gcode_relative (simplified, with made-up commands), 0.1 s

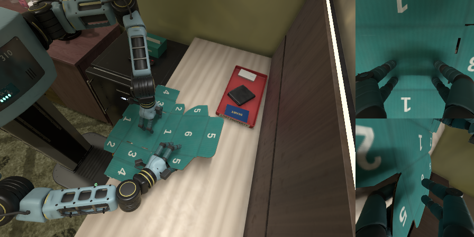R 636 62 929, 28 91 -30, -35 38 86, 26, tips 18 -22 132, 19 20 131, -19 20 131, -19 -21 131. L 485 166 878, 4 0 -100, -1 100 0, 67, tips 19 42 131, 19 -41 131, -19 -41 131, -19 42 131. Base. Camera 711 -170 1534, -17 51 -84, 93 37 4

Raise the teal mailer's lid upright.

T1 G91 G1 X-6.5 Y-0.3 Z5.0 A-0.4 B-3.6 C1.7 S21.3
T2 G91 G1 X-0.7 Y0.0 Z0.4 A-0.1 B-1.8 C0.2 S67.0
